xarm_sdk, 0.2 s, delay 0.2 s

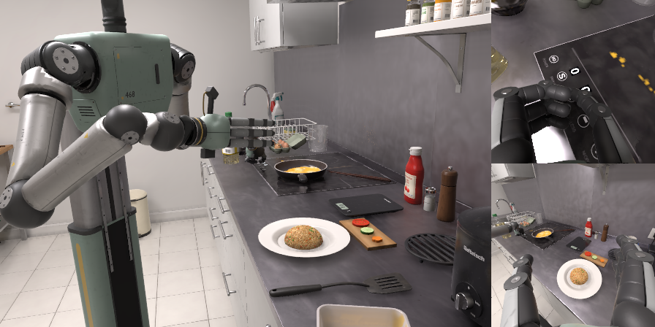R 495 -61 367, 21 96 -16, 98 -21 3, 126, tips 0 -75 145, 23 74 147, 0 74 147, -23 74 147. L 52 880 27, -14 72 -68, 98 18 0, 0, tips 0 0 145, 23 -11 109, 0 -11 108, -23 -11 109. Base. Camera 950 -869 531, -47 84 -25, 88 48 -5
right.set_servo_cartesian([495.0, -61.4, 366.5, 169.4, -80.5, 88.2])
right.set_gripper_position(850)
right.move_thumb(0.0, -75.3, 145.1)
right.move_index(23.0, 73.6, 146.7)
right.move_middle(0.0, 73.6, 146.7)
right.move_ring(-23.0, 73.6, 146.7)
left.set_servo_cartesian([52.5, 879.9, 26.6, -179.7, -47.3, 100.2])
left.set_gripper_position(0)
left.move_thumb(0.0, -0.2, 145.4)
left.move_index(23.0, -11.3, 108.6)
left.move_middle(0.0, -11.3, 108.0)
left.move_ring(-23.0, -11.3, 108.6)
base.move(0.0, 0.0, 0.0)

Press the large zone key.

right.set_servo_cartesian([495.1, -61.6, 366.5, 169.1, -80.5, 88.5])
left.set_servo_cartesian([52.3, 879.6, 20.3, -179.7, -47.3, 100.2])
left.move_thumb(0.0, 0.5, 145.1)
left.move_index(23.0, -10.9, 109.2)
left.move_middle(0.0, -11.5, 108.2)
left.move_ring(-23.0, -10.9, 109.2)
base.move(0.0, -0.1, 0.0)
